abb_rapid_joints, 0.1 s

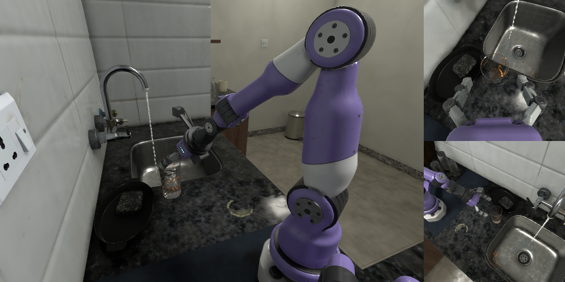R joints 18 -1 136 0 -1 0, 347 -111 138, 69 -22 -69, -30 -95 0, 82. Camera 39 317 442, 38 -82 -43, -91 -42 0
MoveAbsJ [17.9,-1.0,136.1,-0.3,-1.1,-0.3], vmax, fine, tool0;
g_MoveTo 81.5;

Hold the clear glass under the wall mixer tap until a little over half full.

MoveAbsJ [17.9,0.8,136.4,-0.3,-4.0,-0.3], vmax, fine, tool0;
